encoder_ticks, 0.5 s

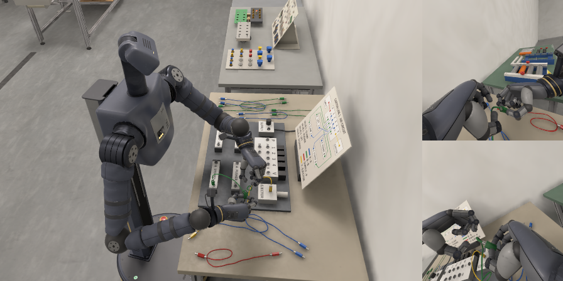R joints -2 28 -8 120 66 -43 46, 483 -103 201, 9 95 -30, 99 -10 -4, 2, tips 18 34 106, 18 57 108, 6 45 63, -10 43 56, -22 42 51. L joints 39 15 -44 114 39 -69 36, 487 -84 244, -2 -50 -87, -83 50 -26, 11, tips 17 -28 106, 17 -66 107, 6 -43 75, -10 -40 66, -21 -39 60. Torso joints 749. Base. Camera 649 -961 1250, -24 71 -66, 96 29 -4
2027,2369,1961,3409,2803,1554,2567,2,18,34,106,18,57,108,6,45,63,-10,43,56,-22,42,51,2487,2220,1551,3350,2495,1261,2460,11,17,-28,106,17,-66,107,6,-43,75,-10,-40,66,-21,-39,60,749,0,0,2048

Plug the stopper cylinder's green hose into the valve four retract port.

2026,2369,1961,3409,2802,1554,2567,0,19,41,103,20,48,102,6,45,62,-11,42,57,-21,41,51,2471,2201,1538,3314,2498,1288,2451,6,17,-31,106,17,-64,107,6,-43,75,-11,-40,66,-21,-40,60,749,0,0,2048
